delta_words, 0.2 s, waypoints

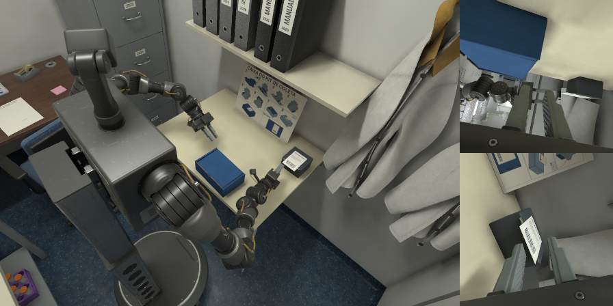R 297 1032 764, 61 10 79, 18 -98 -1, 30. L -28 1007 933, 63 53 -57, 68 0 74, 19. Base. Camera 1138, 4 77 64, 100 -5 0

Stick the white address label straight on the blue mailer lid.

R right 18 down 23 away 5 tipnear 4 cw 6 tipright 6 L right 0 B500500500
